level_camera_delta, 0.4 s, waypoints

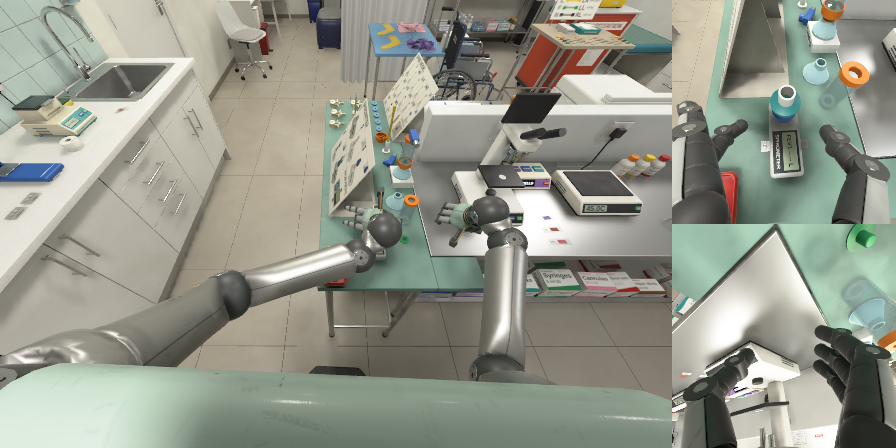R 394 640 475, 14 85 51, -86 -14 49, 70, tips 0 -44 145, 23 43 147, 0 43 147, -23 43 146. L 127 602 464, 9 71 70, 99 -1 -12, 84, tips 0 51 145, 23 -95 136, 0 -50 146, -23 -95 135. Base. Camera 760, 0 81 59, 100 0 0

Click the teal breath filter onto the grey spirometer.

R500500500t500500500i500501500m500500500r500500500 L495465465500500500501t500501500i500496496m500500500r500493494 B500500500
